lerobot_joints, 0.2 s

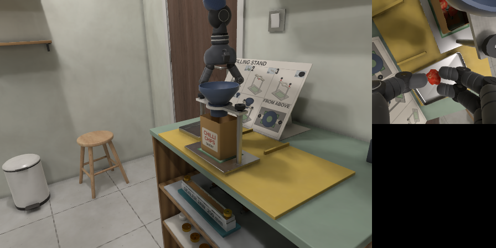R joints 106 26 -119 74 -73 19 9, 940 -237 174, 1 0 -100, -61 79 -1, 16, tips 0 -22 159, 15 17 160, -15 16 160. Torso joints 723. Base. Camera 138 -618 386, 78 53 -34, 54 -84 -5
{"j1.pos": 106.2, "j2.pos": 26.4, "j3.pos": -118.9, "j4.pos": 73.9, "j5.pos": -72.7, "j6.pos": 18.9, "j7.pos": 9.5, "grip.pos": 10, "thumb_x.pos": 0.0, "thumb_y.pos": -22.0, "thumb_z.pos": 158.6, "index_x.pos": 15.2, "index_y.pos": 16.7, "index_z.pos": 160.4, "middle_x.pos": -15.2, "middle_y.pos": 15.8, "middle_z.pos": 160.2, "t1.pos": 722.9, "forward.pos": 0.0, "left.pos": 0.0, "turn_left.pos": 0.0}

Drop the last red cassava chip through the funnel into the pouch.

{"j1.pos": 109.9, "j2.pos": 29.7, "j3.pos": -117.5, "j4.pos": 79.3, "j5.pos": -76.3, "j6.pos": 19.8, "j7.pos": 10.4, "grip.pos": 1, "thumb_x.pos": 0.0, "thumb_y.pos": -19.9, "thumb_z.pos": 157.2, "index_x.pos": 15.2, "index_y.pos": 14.4, "index_z.pos": 158.8, "middle_x.pos": -15.2, "middle_y.pos": 14.7, "middle_z.pos": 159.4, "t1.pos": 722.9, "forward.pos": 0.0, "left.pos": -0.1, "turn_left.pos": 0.0}
